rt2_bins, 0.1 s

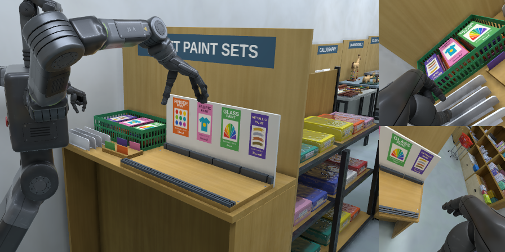R 381 -326 405, 0 0 -100, 100 0 0, 96, tips 15 -12 123, 21 106 124, 4 106 125, -13 107 122, -28 104 102. L 199 581 197, 9 5 -99, -93 -36 -10, 8, tips 15 -30 125, 15 -63 126, 6 -44 75, -10 -40 66, -21 -39 59. Base. Camera -43 -1303 613, 40 88 -26, 91 -41 2

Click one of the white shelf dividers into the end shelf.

0 128 128 128 128 128 128 0 128 128 128 128 128 128 128 128 128 128 128 128 128 128 128 123 135 112 128 128 129 233 128 128 128 128 128 128 128 128 128 128 128 128 128 128 128 128 128 128
